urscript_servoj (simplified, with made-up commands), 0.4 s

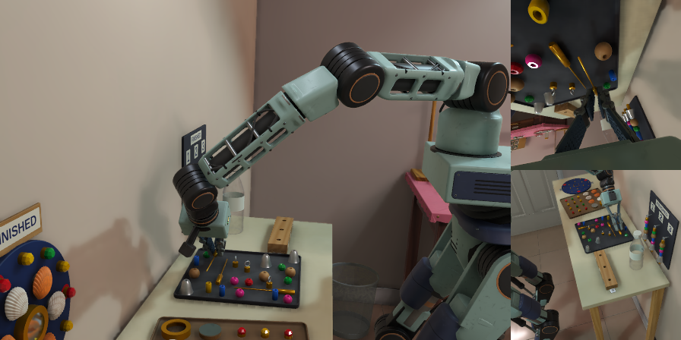R joints -43 82 -29 59 -9 66 126, 581 104 46, 2 -69 -72, 100 2 0, 9. Torso joints 390. Base. Camera 342 1151 499, 14 -96 -24, -99 -15 4
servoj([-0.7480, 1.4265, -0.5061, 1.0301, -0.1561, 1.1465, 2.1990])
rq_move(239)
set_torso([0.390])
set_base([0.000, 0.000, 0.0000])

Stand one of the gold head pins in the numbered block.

servoj([-0.6496, 1.0827, -0.4366, 1.4521, -0.1069, 0.8552, 2.0046])
rq_move(255)
